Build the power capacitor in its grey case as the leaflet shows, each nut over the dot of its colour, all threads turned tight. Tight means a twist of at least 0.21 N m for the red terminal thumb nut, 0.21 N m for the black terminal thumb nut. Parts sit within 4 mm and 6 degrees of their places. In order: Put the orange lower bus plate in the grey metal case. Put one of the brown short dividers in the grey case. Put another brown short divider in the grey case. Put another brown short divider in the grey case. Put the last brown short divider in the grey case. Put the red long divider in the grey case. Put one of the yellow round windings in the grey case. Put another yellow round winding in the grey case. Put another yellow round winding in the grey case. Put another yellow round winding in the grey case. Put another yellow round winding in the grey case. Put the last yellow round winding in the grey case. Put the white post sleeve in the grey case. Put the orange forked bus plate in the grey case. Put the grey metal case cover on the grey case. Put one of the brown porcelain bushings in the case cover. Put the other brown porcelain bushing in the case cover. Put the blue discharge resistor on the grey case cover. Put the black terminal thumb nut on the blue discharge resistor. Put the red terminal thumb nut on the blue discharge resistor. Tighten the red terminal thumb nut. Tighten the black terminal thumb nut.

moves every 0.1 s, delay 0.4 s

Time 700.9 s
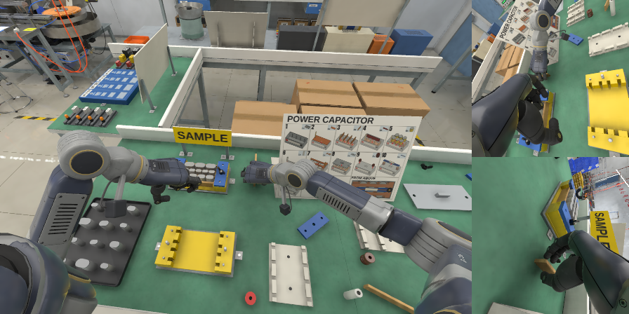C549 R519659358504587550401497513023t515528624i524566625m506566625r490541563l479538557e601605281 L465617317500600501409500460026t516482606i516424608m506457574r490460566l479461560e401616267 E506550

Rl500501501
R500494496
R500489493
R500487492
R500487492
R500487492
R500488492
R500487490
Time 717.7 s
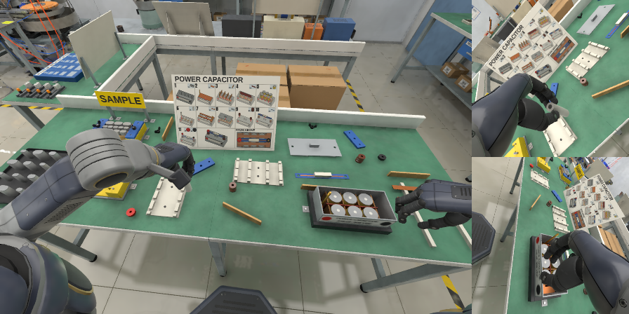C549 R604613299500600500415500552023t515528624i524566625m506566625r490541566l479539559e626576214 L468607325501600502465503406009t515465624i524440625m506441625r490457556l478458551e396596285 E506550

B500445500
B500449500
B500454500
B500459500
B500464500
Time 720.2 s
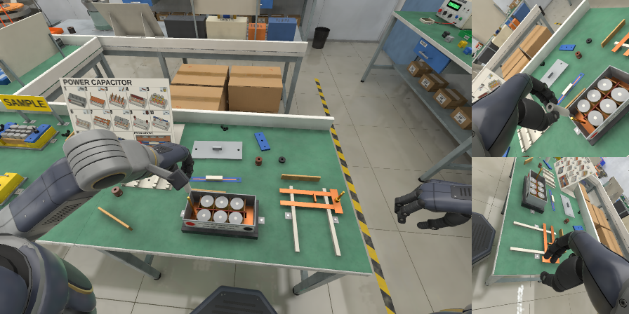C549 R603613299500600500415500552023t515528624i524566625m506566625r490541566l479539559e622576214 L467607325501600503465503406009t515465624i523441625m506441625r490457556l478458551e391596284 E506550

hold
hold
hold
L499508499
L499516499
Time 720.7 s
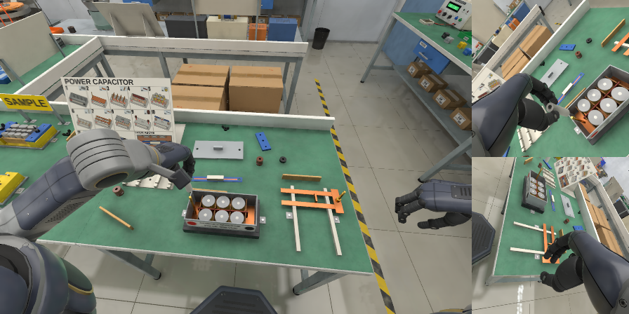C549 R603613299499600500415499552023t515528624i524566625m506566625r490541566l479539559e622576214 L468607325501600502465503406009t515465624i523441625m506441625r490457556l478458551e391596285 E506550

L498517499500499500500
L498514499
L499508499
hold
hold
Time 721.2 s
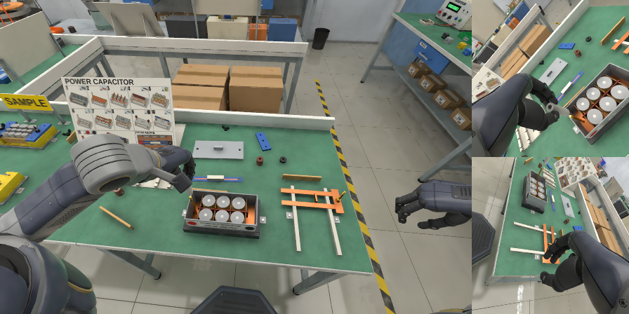C549 R603613299499600500415500552023t515528624i524566625m506566625r490541566l479539559e623576214 L468612325501600502465503406009t515465624i523441625m506441625r490457556l478458551e392600280 E506550

hold
L499502499501500502500
L499505499501499503500t503483494i499509497
L499505499501499502500
L500505499
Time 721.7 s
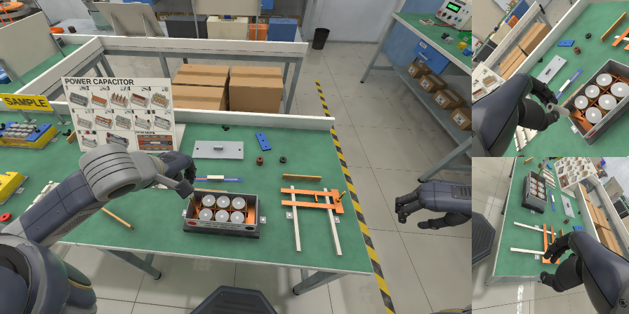C549 R603613299499600500415500552023t515528624i524566625m506566625r490541566l479539559e623576214 L468615325501600502466503406009t515465624i523441625m506441625r490457556l478458551e392602279 E506550

L500504499
L499504499t501488496i498506498m499506497
L499505499
L499506499t501486495i498507498m499507497
Lt501484494i498509497
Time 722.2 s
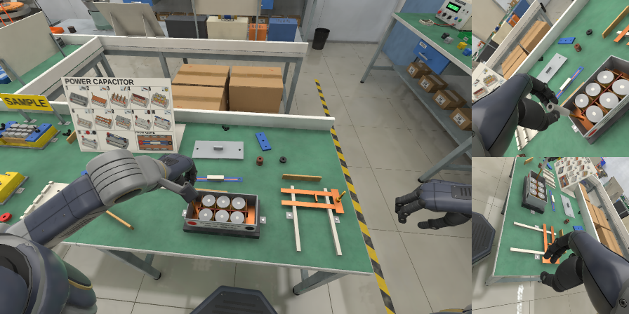C549 R603613299499600500415500552023t515527624i524566625m506566625r490541566l479539559e623576214 L468617325498600504466503406009t516465624i524441625m507441625r490457556l478458551e393602278 E506550

Lm500508497
hold
hold
L498500498
L499496498
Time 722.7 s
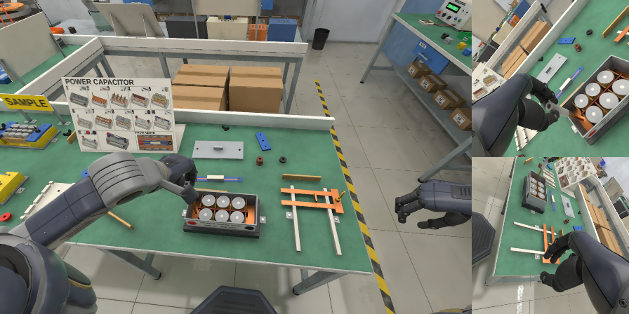C549 R603613300499600500415499552023t515528624i524566625m506566625r490541566l479539559e622577215 L468618326498600504466504406008t516464624i524440625m505441625r490457556l478458551e392603278 E506550

L499493499
L499491499
L500494498t501490497i499507498m500506498
hold
L499499499
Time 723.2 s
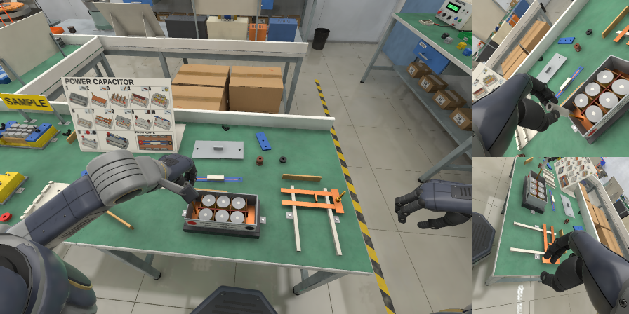C549 R603613300500600500415500552023t515528624i524566625m506566625r490541566l479539559e623576214 L468616325498600504467503406009t516464624i524440625m506441625r490457556l478458551e393602279 E506550

Lt500489497
hold
L499502499501501501500
L498505499502501501500
L499505499
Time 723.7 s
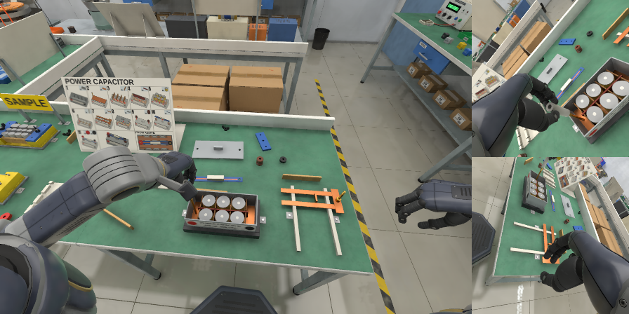C549 R603613299500600500415500552023t515528624i524566625m506566625r490541566l479539559e623576214 L468615325498600504466503406009t516465624i524441625m506441625r490457556l478458551e393601280 E506550

L499504499
L499504500e498500496
L499505500e498499496
L499505499
L499505498t502487496i498507498m500507497
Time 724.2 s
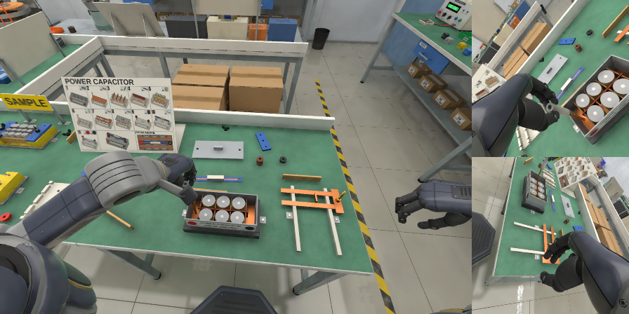C549 R603613299499600500415500552023t515528624i524566625m506566625r490541566l479539559e623576214 L467617325497600505466504406009t515465624i524441625m506441625r490457556l478458551e392603278 E506550

L499505498t502485495
L499505499t502483494i498508497m500508496
hold
Lt502484495i498509497
hold
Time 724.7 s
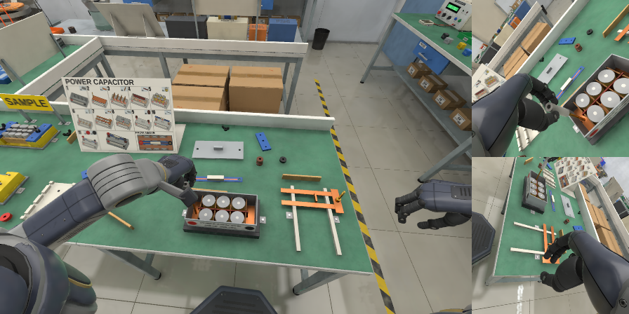C549 R603613300499600500415499552023t515528624i524566625m506566625r490541566l479539559e623577215 L467618326497600506466505406009t515465624i524441625m506441625r490457556l478458551e392603277 E506550

L500499498
L500494498
L499491499
L499490499
hold
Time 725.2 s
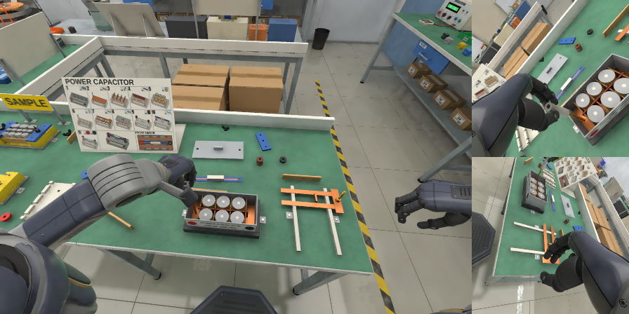C549 R603613300499600500415499552023t515528624i524566625m506566625r490541566l479539559e623577215 L467618326497600506466504406009t516465624i524441625m506441625r490457556l478458551e392602277 E506550

hold
L500499499
hold
L499500499
L499504499500500498500
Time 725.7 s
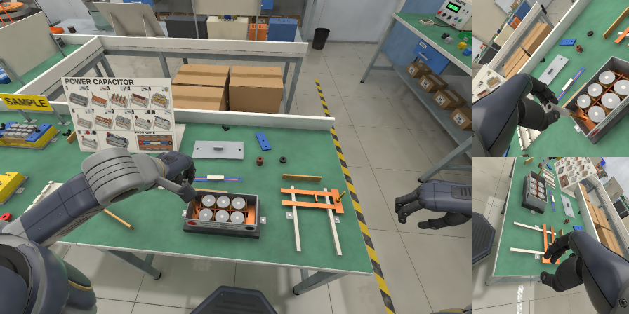C549 R603613299500600500415500552023t515528624i524566625m506566625r490541566l479539559e623576214 L467615325497600505466504406009t516465624i524441625m506441625r490457556l478458551e392601280 E506550

L500507499500500497500
L500506499
L500505499
L499504499
L499504499
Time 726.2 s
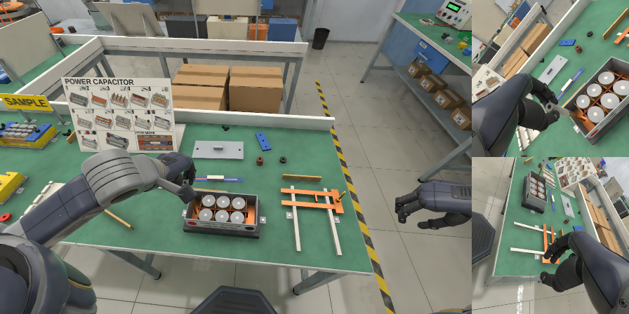C549 R603613299499600500415500552023t515528624i524566625m506566625r490541566l479539559e623576214 L468616325499600505466505406009t516465624i524441625m506441625r490457556l478458551e392603277 E506550

L499505499t500484494m500508498
L499506499499500500500
hold
hold
L499499498
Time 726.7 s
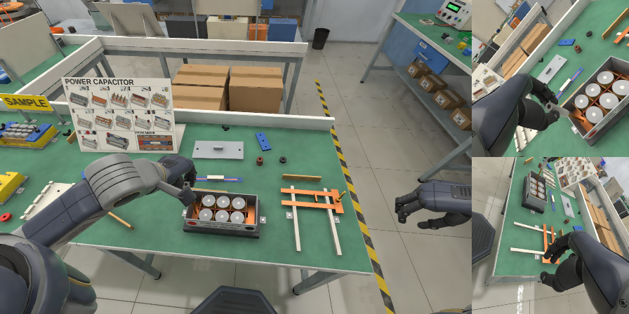C549 R603613300499600500415499552023t515528624i524566625m506566625r490541566l479539559e623577214 L468618326500600506466505406009t516465624i524441625m506441625r490457556l478458551e392604275 E506550

L499494498
L500490499
L500489498m500509495
L500493498
L499497499
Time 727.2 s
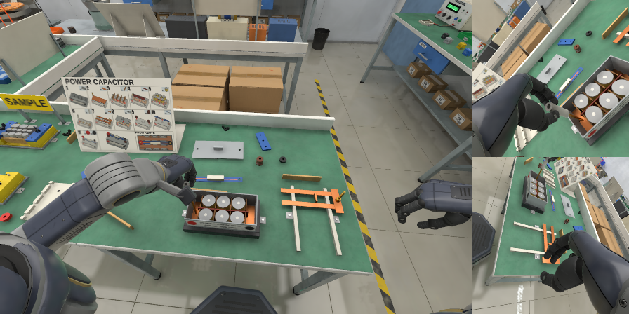C549 R603613300499600500415499552023t515528624i524566625m506566625r490541566l479539559e623577214 L468618325500600505466504406009t515464624i524441625m506440626r490457556l478458551e392604275 E506550

hold
hold
L499505499501500499500
L499510498502500499500
L499508498
L499505499
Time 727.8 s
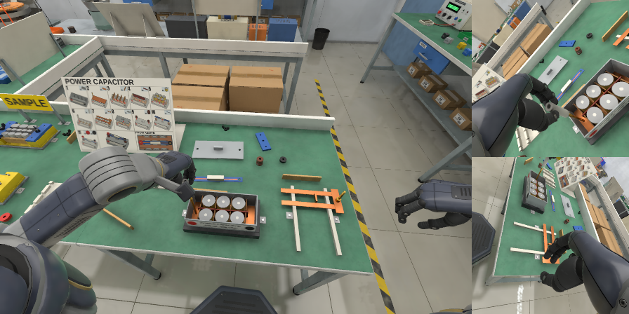C549 R603613299500600500415500552023t515528624i524566625m506566625r490541566l479539559e623576214 L468614325500600504466504406009t515464624i524441625m506441625r490457556l478458551e392602279 E506550

L499505499
L500504499
L500504499
L499504499
Le498499497
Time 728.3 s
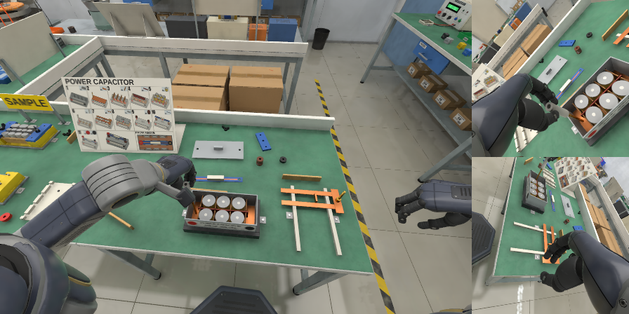C549 R603613300499600500415500552023t515528624i524566625m506566625r490541566l479539559e623577214 L467618325500600506466506406009t515464624i524441625m506441625r490457556l478458551e393605273 E506550

hold
hold
hold
L500510499
L500520499
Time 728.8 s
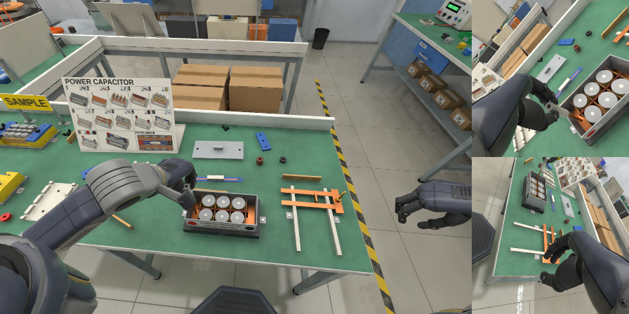C549 R603613300499600500415500552023t515527624i524566625m506566625r490541566l479539559e623577214 L467620325500600506466506406009t515464624i524441625m506441625r490457556l478458551e392606272 E506550

L499524499
L499523499
L499523499
L499524499
L500524499e498501486
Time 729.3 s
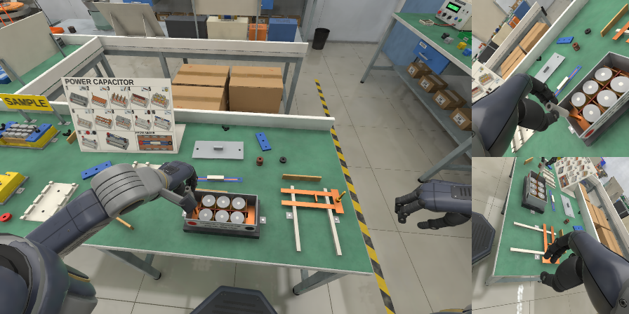C549 R603613299499600500415500552023t515528624i524566625m506566625r490541566l479539559e623577214 L468624325500600506466506406009t515464624i524441625m506441625r490457556l478458551e393607268 E506550

L500523499e498500488
L499523499e499500489
L499521499t502485495m500509496
L499512499
hold
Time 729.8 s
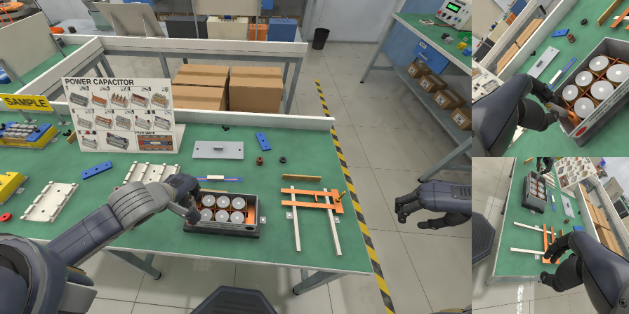C549 R603613300499600500415500552023t515527624i524566625m506566625r490541566l479539559e623576214 L468639325500600506466506406009t515464624i524441625m506441625r490457556l478458551e393610257 E506550

hold
R492508508500497500500i500501500m500501500 Lt501488496i499507497m500507497
R484518518500494500500 L499498499t500496499i499502499m500502499
R477526526500491500500 Lt500501500i500499500m500499500
R473531531500489500500e507511539 L500495500t500502500i500498500m500498500
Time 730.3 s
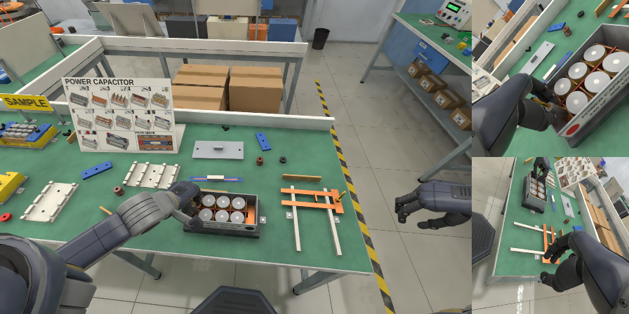C549 R603613300499600500415500552023t515528624i524566625m506566625r490541566l479539559e623577214 L468646325500600506466506406009t516465624i524441625m506441625r490457556l478458551e393610255 E506550

R471533533501488499500 L500483499t500503500i500497500m500497500
R470533534501489499500 L499469499t500504500i500496500m500496500
R470533533501489500500 L497454499t500504500i499496500m500496500r500502503l501502502
R471533533501488500500 L493447498500501500500r500504505l501503503
R472531532501489500500e491510548 L477456497499511500500r500501505l500502505e497497496
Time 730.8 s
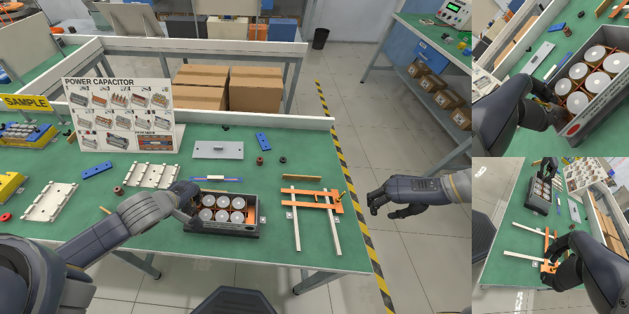C549 R594624311499600499409499541024t515528624i524567625m506566625r490541566l479539559e625581228 L468645325500600506466506406013t516467624i524439625m506439626r490457556l478458551e393610255 E506550

R473529530500490500500 L459469496498521501500r500501503l500501504e501506467
R477524524501491499500 L447476494498526501500r500500502e501503462
R482519519501493499500 L443480494498528501500r500500502l501500502e492490472
R490511511501496500500 L441482494498529500500r500500502e485480482
L440483495498529500500r500500502l501500502
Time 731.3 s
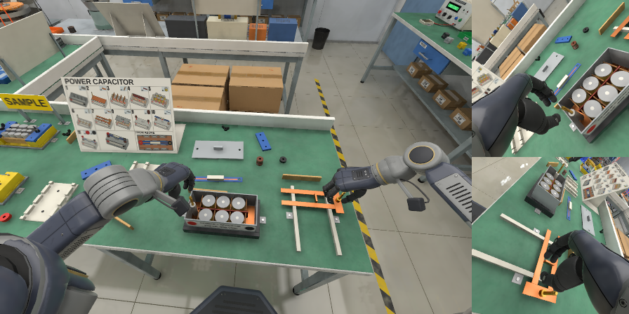C549 R577644331500600499402500518024t515528624i524567625m506567625r490541566l479539559e621589258 L460621324500600505456505411022t516471624i523435625m506434626r490459561l478461555e392609256 E506550

R500499500 L441484495498529501500r500500502l500500502
L445487495498529501500r500500502e482470507
L460500496498520501500r500500502e488479503
L479515498499509501500e498497498
L492515498
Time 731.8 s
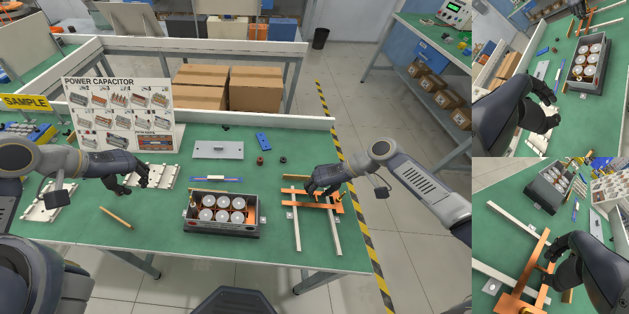C549 R571652338500600500400500509024t515528624i524567625m506567625r490541566l479539559e618591267 L430610322501600502416502446022t515471624i523435625m506434626r490459564l479461558e386600248 E506550

L498506498
L500501499
hold
R500500499
hold
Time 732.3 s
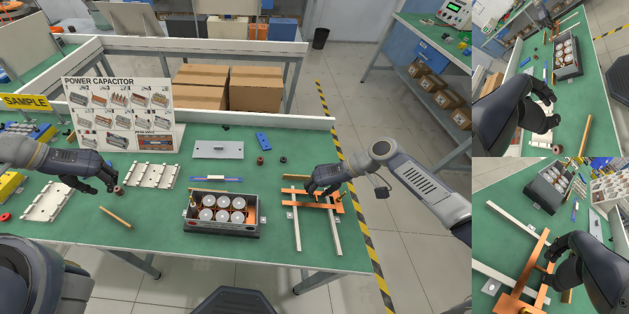C549 R571651338500600500400500509024t515528624i524567625m506567625r490541566l479539559e619591267 L415612320501600500405501468022t515471624i523435625m506434626r490459566l479461559e384596248 E506550

hold
R501500499
L501499499
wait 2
R501505499t500503500i500498500m500498500
R501512499t500505500i500495500m500496500
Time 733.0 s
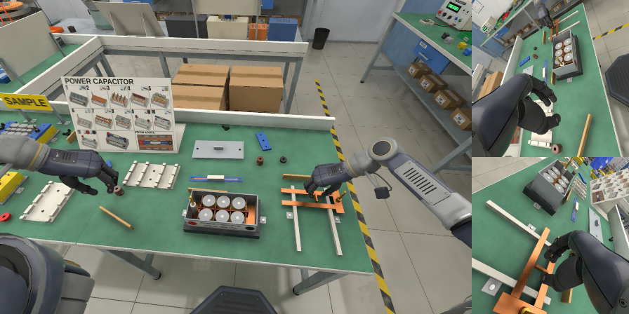C549 R572651338500600500400500509024t515528624i524567625m506567625r490541566l479539559e619591267 L415613320500600500405500468022t515471624i523435625m506434626r490459566l479461559e384596248 E506550

R501514499m500496500
R501513499t500504500i500495500m500496500
R500508499t500504500i500495500m500496500
Rt500504500i500495500m500496500
Rt500504500i500495500m500495500
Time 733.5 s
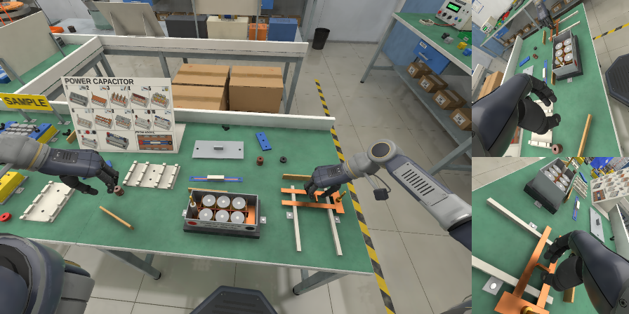C549 R572655338500600500400500509018t515531624i524564625m506564625r490541566l479539559e618594267 L415613320500600500405500468022t515471624i523435625m506434626r490459566l479461559e384596248 E506550

Rt500504500i500495500m500495500
Rt500505500i500495500m500495500
Rt501500500i500499500m500495500
Rt501504498i499497498m500499499
R501500499t501513495i498493497m500496497r500500498l500500498
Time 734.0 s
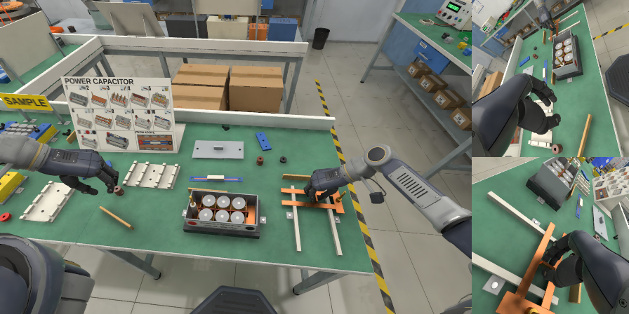C549 R572658338500600500400500509006t515536624i524557626m506558625r490541566l479539559e617595267 L415613320500600500405500468022t515471624i523435625m506434626r490459566l479461559e384596248 E506550

Rt502521492i498490496m499493495r500500497
Rt502522491i498489496m499491495l501500497
Rt502520492r500500497
Rr500500497l501501498
Rl500500498
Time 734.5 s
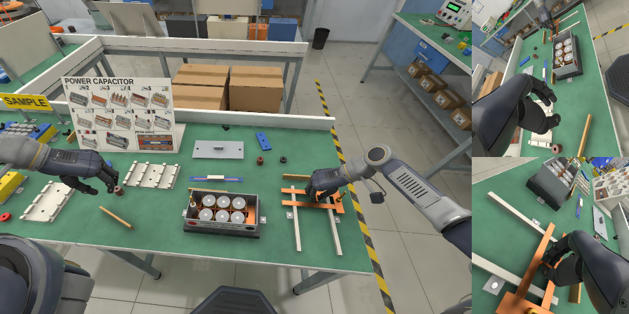C549 R572658338500600500400500509002t515538624i524555625m506555625r490541566l479539559e617595267 L415613320500600500405500468022t515471624i523435625m506434626r490459566l479461559e384596248 E506550

Rr500500497l500500498
R500491498
R500477498r500501497l500501498
R495462498e508482501
R485451496e509477503
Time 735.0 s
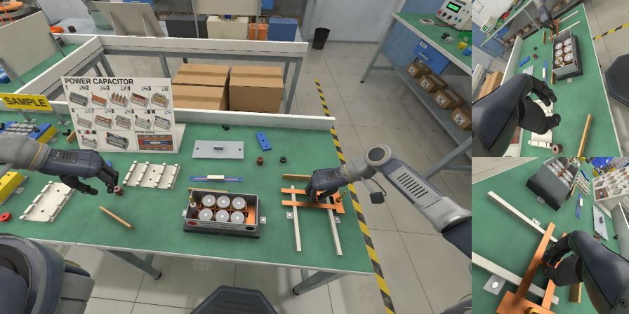C549 R572658338500600500400500509001t515539624i525554625m506555625r490541561l479540555e617595267 L415613320500600500405500468022t515471624i523435625m506434626r490459566l479461559e384596248 E506550

R471454493i497490496r499501498l500501498e505482506
R455468489501500500500e501490508
R445480487502500500500e497496511
R442487486502500501500e493499516
R441490485502501501500e491496521
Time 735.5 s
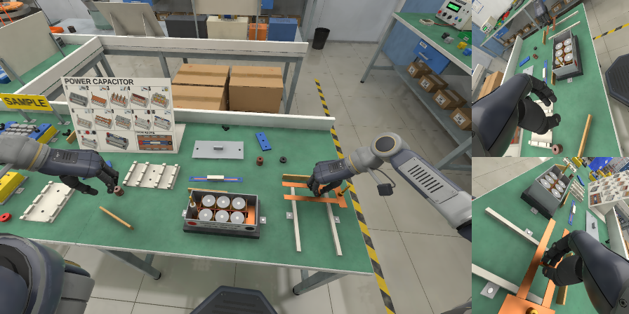C549 R567641337500600500400500509001t515538624i524553625m506555624r490542558l479541553e620587267 L415613320500600500405500468022t515471624i523435625m506434626r490459566l479461559e384596248 E506550

R441491485e488496526
R441490485502500500500e484496530
R441491485502500501500e479495533
R442492486502500501500e475495535
R445495486502500501500e470496535
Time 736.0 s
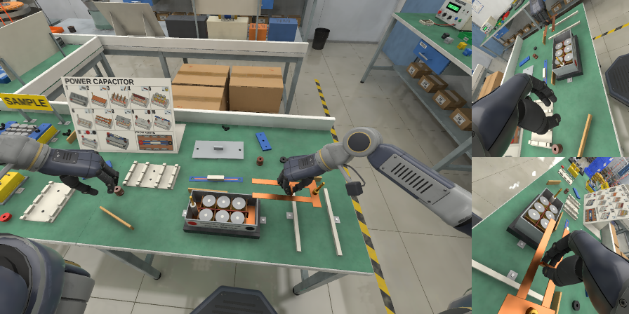C549 R537632331500600503400500510001t515538624i524554625m506555624r490542556l478541551e616584277 L415613320500600500405500468022t515471624i523435625m506434626r490459566l479461559e384596248 E506550

R457502489502500501500
R476513493
R492516497
R500508498
R502501499
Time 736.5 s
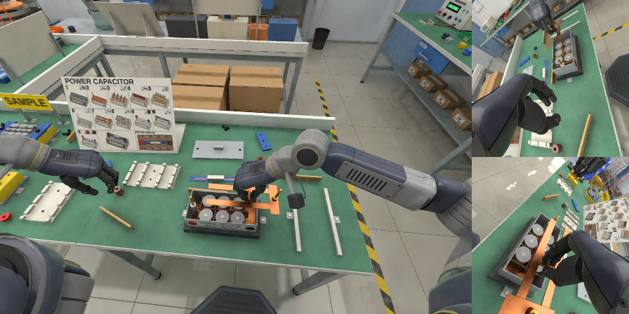C549 R505629324499600506400499509001t515538624i524554625m506555624r490542556l478541551e603583295 L415613320500600500405500468022t515471624i523435625m506434626r490459566l479461559e384596248 E506550

hold
hold
hold
hold
R502498499
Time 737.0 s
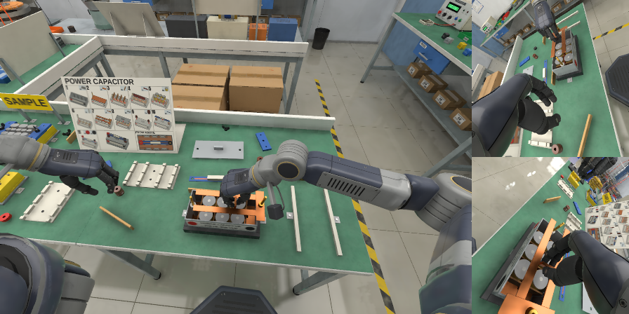C549 R501634323499600507400498510001t515538624i524554625m506555624r490542556l478541551e601585295 L415613320500600500405500468022t515471624i523435625m506434626r490459566l479461559e384596248 E506550

hold
hold
hold
R492499500502503498500
R483501502503505496500
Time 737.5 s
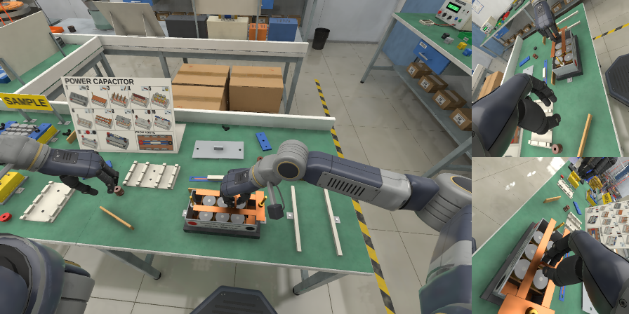C549 R501634323499600507400498510001t515538624i524554625m506555624r490542556l478541551e602585295 L415613320500600500405500468022t515471624i523435625m506434626r490459566l479461559e384596248 E506550

R482503501503505497500
R488506500502504498500e488499509
R495507498e494500504
R501507498e499502500
R504505497
